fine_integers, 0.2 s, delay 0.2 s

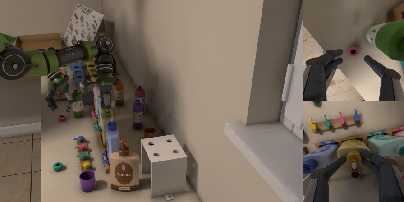R 593 -63 161, 0 2 -100, 9 100 2, 36, tips 0 -27 145, 12 26 147, -12 26 147. L 424 187 63, -2 1 -100, 82 -57 -2, 51, tips 0 35 145, 12 -34 146, -12 -33 146. Base. Camera 431 -1274 812, 24 86 -45, 96 -27 0
59331,-6267,16103,1409,31377,298,3591,0,-2666,14546,1151,2636,14664,-1151,2634,14686,42380,18729,6273,-27629,-14545,141,5105,0,3471,14522,1152,-3352,14603,-1151,-3336,14612,0,0,0

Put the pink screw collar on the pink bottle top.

59383,-6316,16053,-6807,30755,292,3641,0,-2685,14541,1151,2615,14656,-1151,2568,14677,42370,18723,6277,-27622,-14542,137,5126,0,3463,14525,1151,-3385,14608,-1151,-3369,14617,-17,-7,-2
